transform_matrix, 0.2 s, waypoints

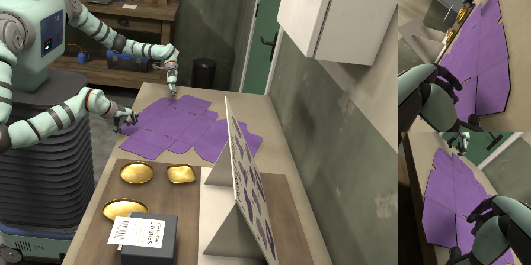R 409 -155 25, 16 14 -98, 74 64 21, 29, tips 13 11 91, 13 68 92, 5 37 62. L 543 160 24, 20 -17 -97, -16 97 -20, 29, tips 13 -11 91, 13 -68 92, 5 -36 63. Base. Camera 641 -1154 657, 3 85 -53, 99 3 10
right matrix: -0.659 0.736 0.158 0.409 0.753 0.644 0.137 -0.155 0.000 0.209 -0.978 0.025; gripper: 0.029; thumb: 0.013 0.011 0.091; index: 0.013 0.068 0.092; middle: 0.005 0.037 0.062
left matrix: -0.967 -0.160 0.201 0.543 -0.195 0.966 -0.168 0.160 -0.167 -0.201 -0.965 0.024; gripper: 0.029; thumb: 0.013 -0.011 0.091; index: 0.013 -0.068 0.092; middle: 0.005 -0.036 0.063
base: 0.000 0.000 0.000

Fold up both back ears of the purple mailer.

right matrix: -0.658 0.736 0.158 0.410 0.753 0.644 0.137 -0.154 -0.001 0.209 -0.978 0.017; thumb: 0.013 0.011 0.090; middle: 0.005 0.036 0.062
left matrix: -0.966 -0.160 0.202 0.543 -0.195 0.967 -0.167 0.160 -0.168 -0.200 -0.965 0.015; thumb: 0.013 -0.011 0.090; middle: 0.005 -0.036 0.062
